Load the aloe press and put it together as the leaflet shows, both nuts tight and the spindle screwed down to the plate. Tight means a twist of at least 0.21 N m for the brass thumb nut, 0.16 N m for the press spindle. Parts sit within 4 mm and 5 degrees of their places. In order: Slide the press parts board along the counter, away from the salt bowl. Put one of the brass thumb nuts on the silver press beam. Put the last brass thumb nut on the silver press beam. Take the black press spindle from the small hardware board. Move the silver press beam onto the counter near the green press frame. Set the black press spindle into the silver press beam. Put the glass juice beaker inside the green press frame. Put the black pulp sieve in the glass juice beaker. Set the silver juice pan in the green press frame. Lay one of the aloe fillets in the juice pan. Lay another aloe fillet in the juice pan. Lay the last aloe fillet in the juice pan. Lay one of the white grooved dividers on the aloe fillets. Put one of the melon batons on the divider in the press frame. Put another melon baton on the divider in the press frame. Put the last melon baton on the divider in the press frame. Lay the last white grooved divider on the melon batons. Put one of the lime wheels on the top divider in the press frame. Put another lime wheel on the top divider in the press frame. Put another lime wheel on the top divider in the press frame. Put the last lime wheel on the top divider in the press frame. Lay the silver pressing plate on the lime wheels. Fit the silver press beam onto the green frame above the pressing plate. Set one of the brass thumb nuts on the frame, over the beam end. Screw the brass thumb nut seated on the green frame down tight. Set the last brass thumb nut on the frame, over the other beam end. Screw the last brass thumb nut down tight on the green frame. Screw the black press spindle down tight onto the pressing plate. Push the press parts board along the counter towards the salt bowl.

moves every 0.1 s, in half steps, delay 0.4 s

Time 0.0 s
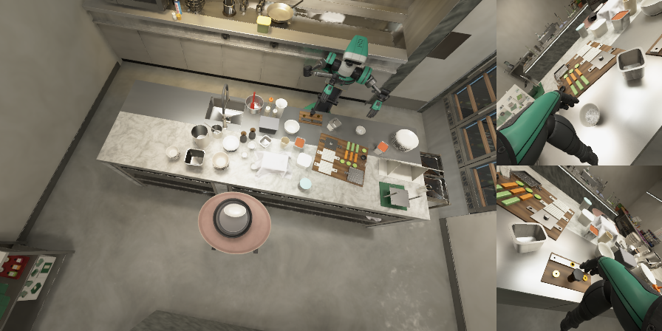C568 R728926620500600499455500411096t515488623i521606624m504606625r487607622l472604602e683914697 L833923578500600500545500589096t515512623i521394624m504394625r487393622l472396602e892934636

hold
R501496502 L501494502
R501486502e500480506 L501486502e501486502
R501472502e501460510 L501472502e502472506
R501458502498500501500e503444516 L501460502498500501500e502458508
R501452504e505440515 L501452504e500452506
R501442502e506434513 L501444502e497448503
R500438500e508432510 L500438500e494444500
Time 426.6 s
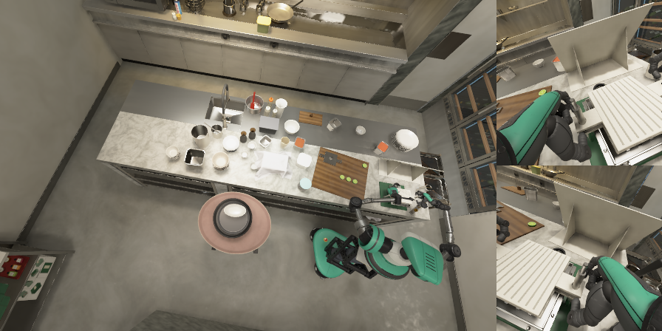C568 R905945360463593506516500599026t516518607i516576607m506543574r490540566l479539559e905904250 L852944369537593495484501401027t516482607i516424607m506456574r490460566l479461559e747919339

R525412495e503458510 L477416504
R523412496 L477416504
R521422497 L479424503
R515438498 L483440503
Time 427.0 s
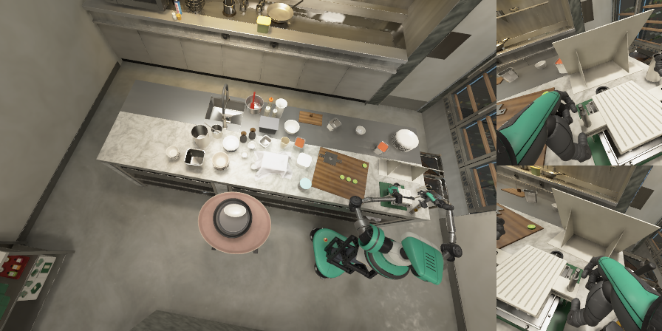C568 R907938360463593506516500599026t516518607i516576607m506543575r490540566l479539559e906901250 L850937369537593495484501401027t516482607i516425607m506456574r490460566l478461560e745916341

R512454497 L488456503
R508472498 L494472501
hold
R500496500
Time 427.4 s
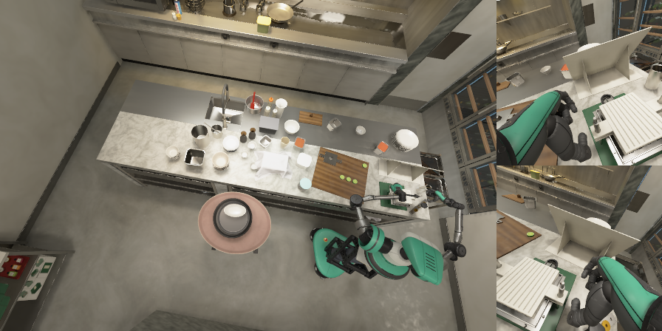C568 R912921359463593506516500599026t516518607i516576607m506543575r490540566l479539559e906894252 L845921370537593495484501401027t516482607i516425607m506456574r490460566l478461560e744910343

hold
hold
hold
hold
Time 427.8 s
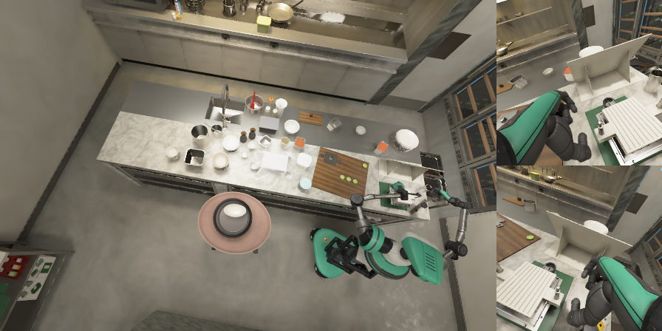C568 R914915358463593506516500599026t516518607i516576607m506543575r490540566l479539559e905891253 L844915370537593495484501401027t516482607i516425607m506456574r490460566l478461560e744907344

Lt501501504i500497506m500500505
Lt502509512i501487514m499496522
Lt502519516i503477516m498473543
Lt497526511i506477509m500448543
Lt499519504i506486502m501446525
Lt498510499m502465506
Lt499504499i502498499m501485499
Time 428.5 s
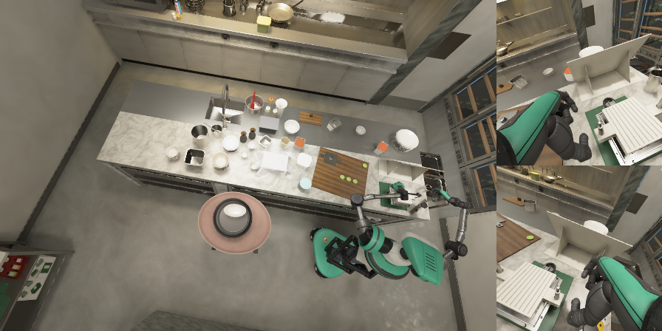C568 R914915359463593506516500599026t516518607i516576607m506543575r490540566l479539559e905891253 L844915370537593495484501401032t517485612i516419616m506457583r490460566l478461560e744907344

hold
hold
Lm500499500
hold
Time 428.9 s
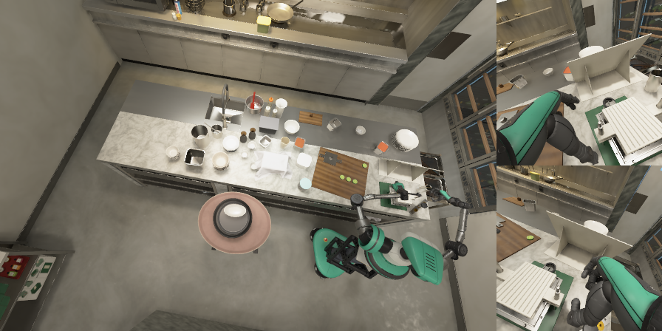C568 R914915359463593506516500599026t516518607i516576607m506543575r490540566l479539559e905891253 L844915370537593495484501401096t516510623i523395624m506399626r490460566l478461560e744907344

hold
R502490487498504497500 L492486507501502502500t500490501i500503500m500506500
R504480470497510495500 L482476517500504504500t500485501i500508500m500512500
R506474443495520491500 L463470535501506509500t500485501i500508499m500513500
R508476422493528488500 L445480548501510513500t500487500i501505498m500513500e464476505
R511476403490534483500 L431504556504512514500t500494500i501507499m500512500
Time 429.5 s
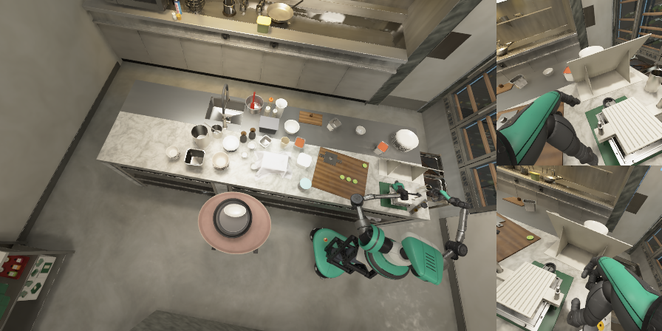C568 R914915359463593506516500599026t516518607i516576607m506543575r490540566l479539559e905891253 L844915370537593495484501401096t515512623i523398625m506394625r490460566l478461560e744907344

R511474395489538481500 L425530557505512516500t500495500i500505500m500505500
R510474393487540482500 L423552554505512516500i500506500m500504500
R511474395488540484500 L423558551504514514500t500496500i500502500
R513474395488538484500 L424564548504512514500t501487499i500506500m500506499r500500498l501500498
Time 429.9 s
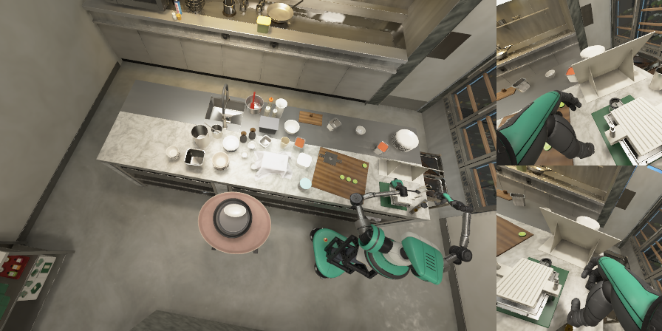C568 R915911349470595507528502596026t516518607i516576607m506543575r490540566l479539559e910889242 L837910377531595494480500402072t515495624i523408625m506409625r490460566l478461560e741904344

R513474395487538482500 L427564545504512514500t500497500i500502500m500501500r500500499l501500500
R513476402488534484500 L427564542505512513500t500504500r500500501
R511478415489530485500 L427566542505512513500m500498501r500500501l500500501
R509484435490524490500 L426568543505510513500t500504500e452506481
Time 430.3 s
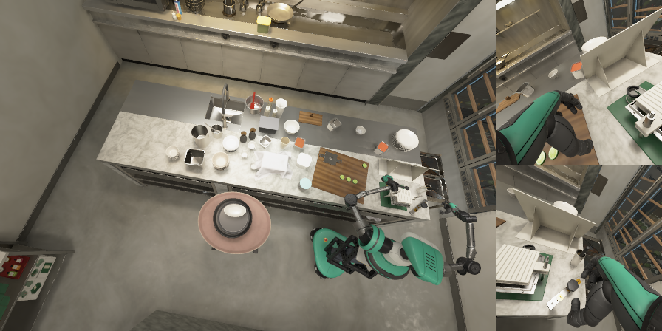C568 R918906328484598507553502585026t516518607i516576607m506543575r490540566l479539559e913886223 L822919388521598494471500404060t515490624i524415625m506416625r490460566l478461560e729905343

R505488456492518493500 L428568544505510513500e458502483
R503494477 L437562543504510511500e466502485
L446554538504508511500
L460540530504506507500
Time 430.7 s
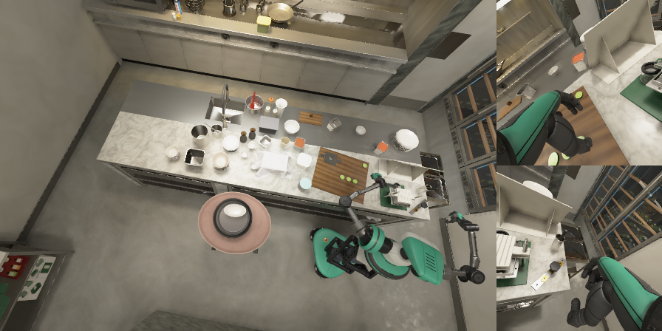C568 R921902308497600503572500569026t516518607i516576607m506543575r490540566l479539559e912885210 L806932396511599496463500407057t515489624i524417625m506417625r490460566l479461560e718908339

L473528520503504505500
L485514511
L495504503501502502500
hold
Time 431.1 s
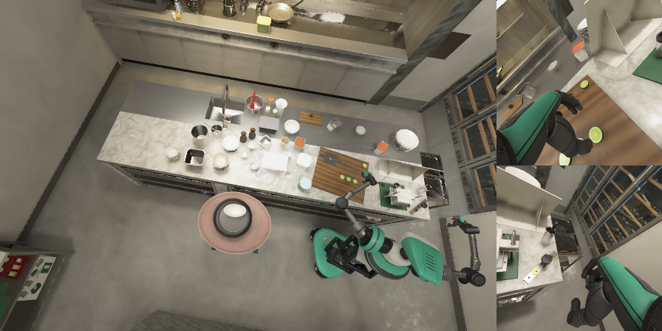C568 R922900302500600500578500563026t516518607i516576607m506543575r490540566l479539559e911885207 L793944405503600498457500410058t515490624i524417625m506417625r490460566l479461560e711908337

hold
hold
hold
L502516496500498500500
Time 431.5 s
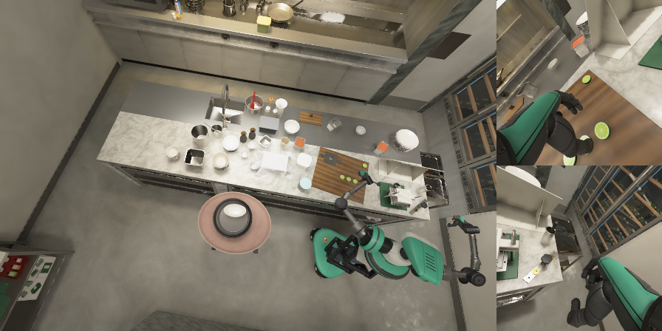C568 R922900302500600500577500563026t516518607i516576607m506543575r490540566l479539559e911885208 L789948408500600500455500411058t515490624i524417625m506417626r490460566l479461560e710909336

L505536493
L504556491
L503562494
L501558497
L500542500
L500520500
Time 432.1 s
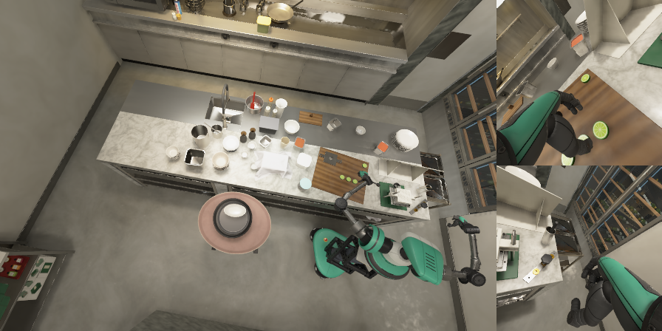C568 R922900302500600500577500563026t516518607i516576607m506543575r490540566l479539559e911885208 L790952407500600500455500411058t515490624i524417625m506417625r490460566l479461560e710910336

L499508498
hold
hold
hold
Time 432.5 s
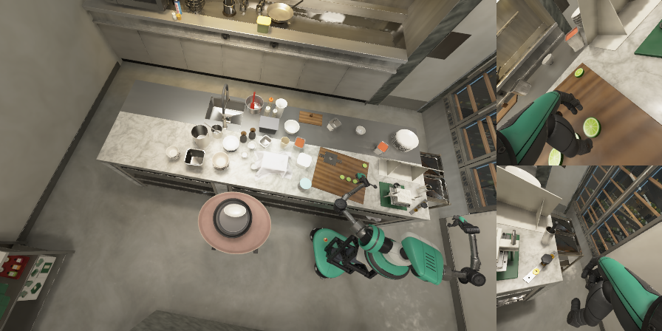C568 R922900302500600500577500563026t516518607i516576607m506543575r490540566l479539559e911885208 L790962407500600500455500411058t515490624i524417625m506417625r490460566l479461560e711914334

L498512501
L498526501
L498534501
L498532501502500499500
L498530501
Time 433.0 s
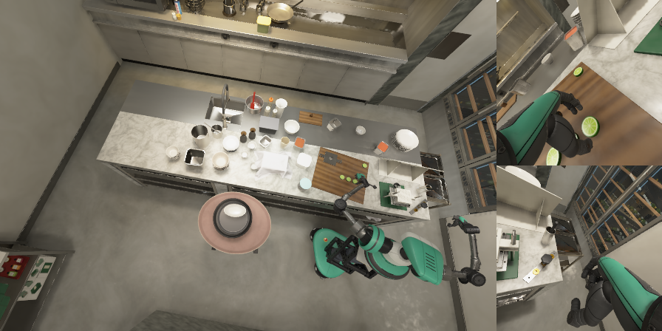C568 R922900302500600500577500563026t516518607i516576607m506543575r490540566l479539559e911885208 L790964407500600500455500411058t515490624i524417625m506417626r490460566l479461560e711914334

L499526498
L500514500
hold
hold
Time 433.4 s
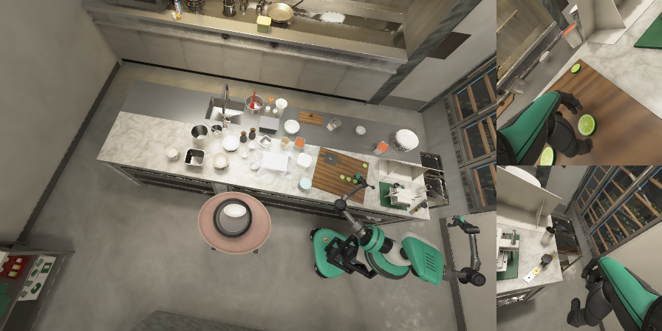C568 R922900302500600500577500563026t516518607i516576607m506543575r490540566l479539559e911885208 L790969407500600500455500411058t515490624i524417625m506417626r490460566l479461560e711916334

Lt500496500i500503500m500503500
Lt500494500i500505500m500505500
Li500505500m500505500
Lt500496500i500505500m500505500
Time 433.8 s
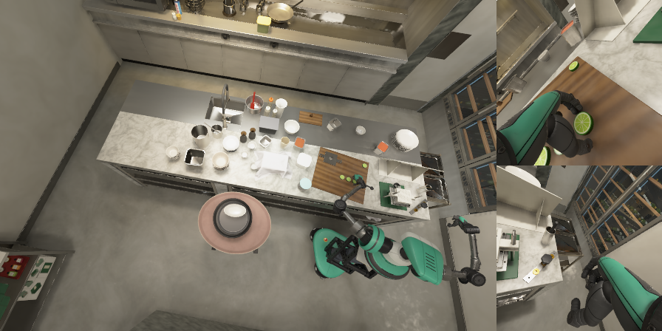C568 R922900302500600500577500563026t516518607i516576607m506543575r490540566l479539559e911885208 L790973407500600500455501411058t515490624i524417625m506417626r490460566l479461560e711917333

Lt500496500i500505500m500505500
Lt500496500i500505500m500505500
Lt500496500i500505500m500505500
Lt500499500i499500500m500501500
Lt500495499i500501500m500502499r500500499l500500499
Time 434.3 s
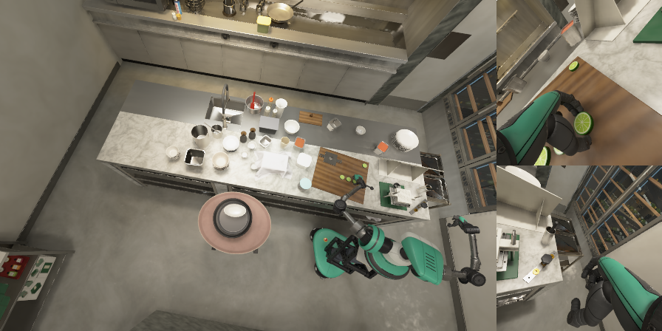C568 R922900302500600500577500563026t516518607i516576607m506543575r490540566l479539559e911885208 L790973407500600500455501411046t515484624i524422625m506423626r490460566l479461560e711917333

Lt501490498i500503499m500504498r500500497l501500497
Lt501490498i500505499
Lt500490499i499506499m500506499r500500497l501499497
Lr500500497l501499497
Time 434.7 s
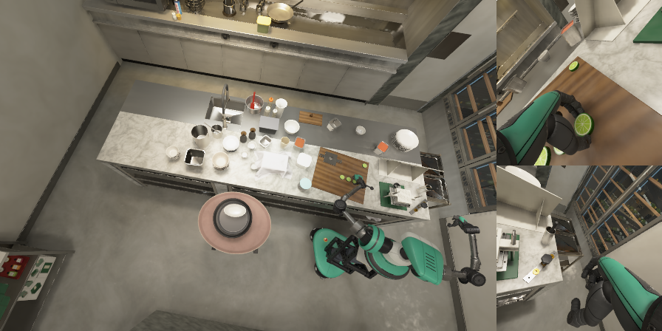C568 R922900302500600500577500563026t516518607i516576607m506543575r490540566l479539559e911885208 L790973407500600500455501411042t515483625i524426625m506427626r490460566l479461560e711917333

Lr500500497
Lr500500497l500500498
hold
L500490500r500499497l500500498
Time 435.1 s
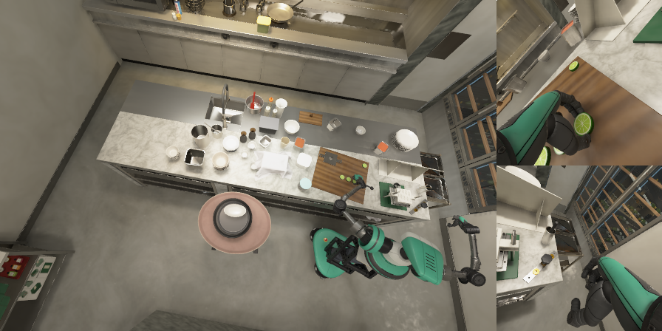C568 R922900302500600500577500563026t516518607i516576607m506543575r490540566l479539559e911885208 L790973407500600500455501411040t515481624i524426625m506427625r490460563l479461557e711917333

L500472500
L503444498e495476507
L509422495500502500500i500504499r500499499l500499499
L522406490500506500500
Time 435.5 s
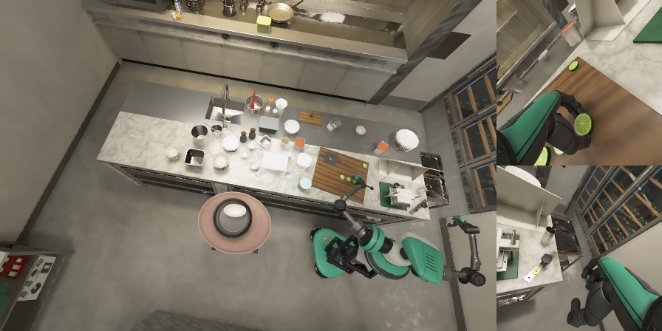C568 R922900302500600500577500563026t516518607i516576607m506543575r490540566l479539559e911885208 L790973407500600500455500411040t515482624i524426625m506427626r490460559l479460553e711917333

L537402481500510500500
L551402473500512500500r499499499l500499499
L556404470498514501500
L563408468498516501500
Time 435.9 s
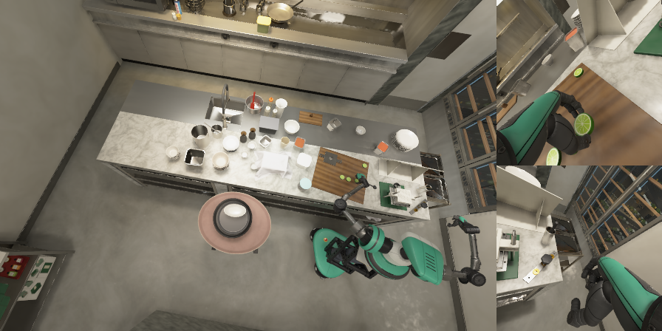C568 R922900302500600500577500563026t516518607i516576607m506543575r490540566l479539559e911884208 L791961406500600501455501411040t515482624i524426625m506427626r490459557l479460552e710913334

L567414464500516500500
L571420459499518498500
L576426456499520498500e551478521
L581434453498522501500e559474522
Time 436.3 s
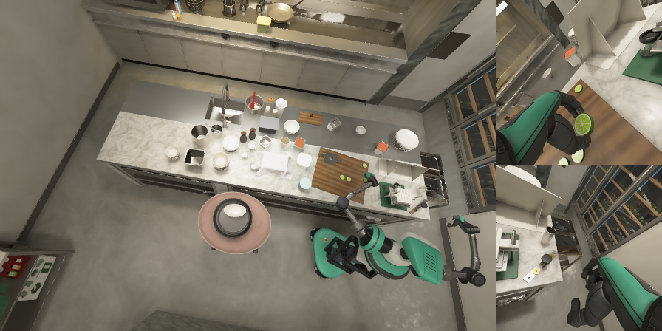C568 R922900302500600500577500563026t516518607i516576607m506543575r490540566l479539559e911884208 L801942401500600500447500415040t515482624i524426625m506427626r490458556l478458551e714909337

Re497496499 L585442451498522501500
L588450449500524500500
L591456445502524499500
L592468440500526500500
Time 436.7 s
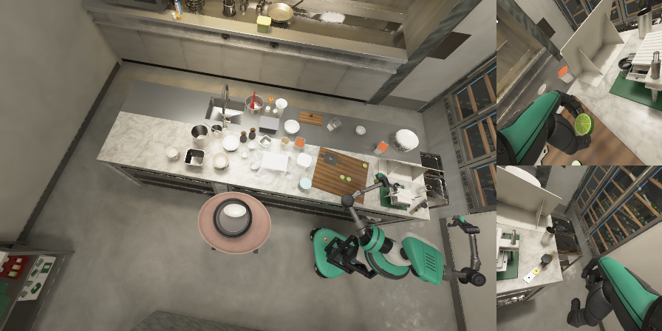C568 R922900302500600500577500563026t516518607i516576607m506543575r490540566l479539559e911884208 L815926393501600500436501423040t515482624i524426625m506427626r490458556l478458551e724905342

L594476439499526498500
L594484439499526498500
L594490439500526500500
L596494438500526500500
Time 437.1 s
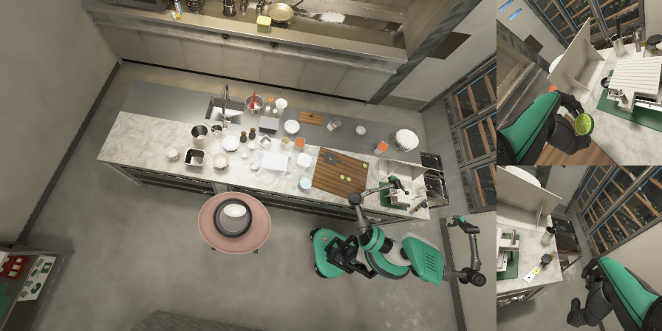C568 R922900302500600500577500563026t516518607i516576607m506543575r490540566l479539559e911884208 L833917382500600500424500434040t515482624i524426625m506427626r490458556l478458551e737901345

L595496436502526499500
L585510439502524499500e564494484
L570534450502520499500e548506484
L545560467499514498500e525522488
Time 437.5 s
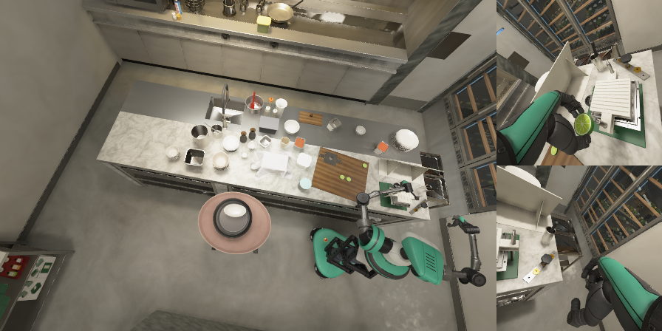C568 R922900302500600500577500563026t516518607i516576607m506543575r490540566l479539559e911884208 L852914370500600500414500450040t515482624i524426625m506427626r490458556l478458551e753899344

L521578484
L503574498499502498500
L497560502
L498536501
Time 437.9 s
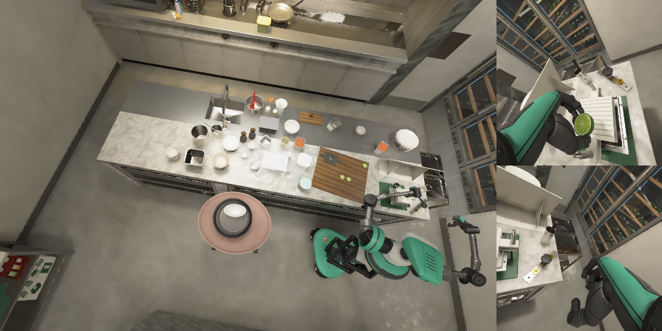C568 R922900302500600500577500563026t516518607i516576607m506543575r490540566l479539559e911884208 L868918359500600500407500464040t515482624i524426625m506427626r490458556l478458551e766898341

L499516498
hold
hold
hold
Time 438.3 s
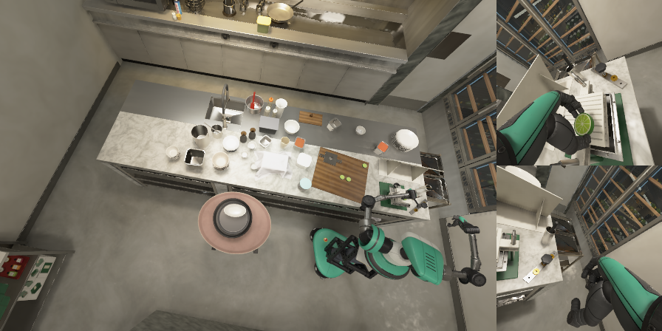C568 R922900302500600500577500563026t516518607i516576607m506543575r490540566l479539559e911884207 L870930358500600500406500465040t515482624i524426625m506427626r490458556l478458551e766905340

hold
L498510501501500502500t501489498i499504500m500505498r500499499
L498520501
L498524501
L498520501t501492499i500504500m500504499
L498512501t500498500i500502500m500502500
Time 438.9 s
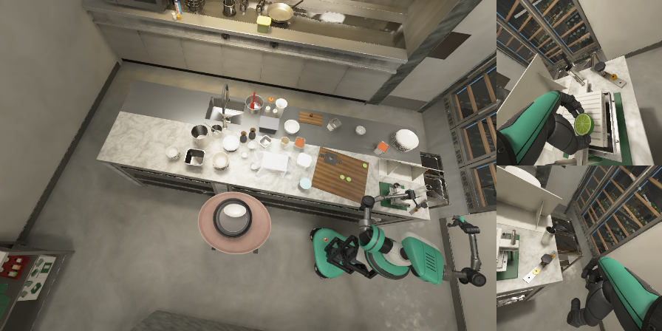C568 R922900302500600500577500563026t516518607i516576607m506543575r490540566l479539559e911884207 L870933358500600500406500465040t515482624i524426625m506427626r490458556l478458551e766906340

L500504500t500501500i500500499m500499500
Lt500501500i500499500m500499500
Lt500502500i500498500m500498500
Lt500502500i500497500m500498500
